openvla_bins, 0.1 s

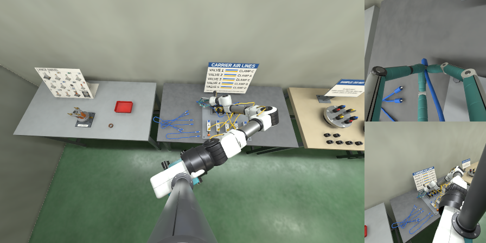R 174 -193 1235, -63 -7 77, 62 56 55, 3, tips 0 -7 199, 5 7 200, -7 -3 198. Base. Head -28 69. Camera 1139, -1 -36 -93

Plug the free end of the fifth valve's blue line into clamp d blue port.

129 129 132 128 128 128 10 128 128 128 128 128 128 128 128 128 128 128 128 128 128
